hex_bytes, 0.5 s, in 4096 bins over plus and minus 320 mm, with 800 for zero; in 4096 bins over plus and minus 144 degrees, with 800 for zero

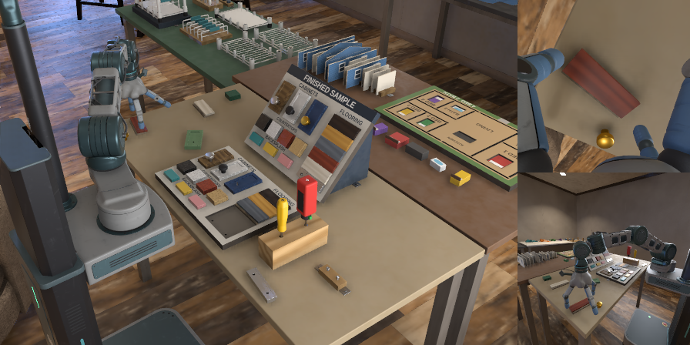R -471 1088 1906, 3 100 0, 39 -1 -92, 127, tips 0 -73 158, 124 0 138, 0 73 157, -124 0 138. Base. Camera 1137, -1 58 82, 100 1 0

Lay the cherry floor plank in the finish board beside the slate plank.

7F87F6805800800800354800800800800800800800800800800800800800800800
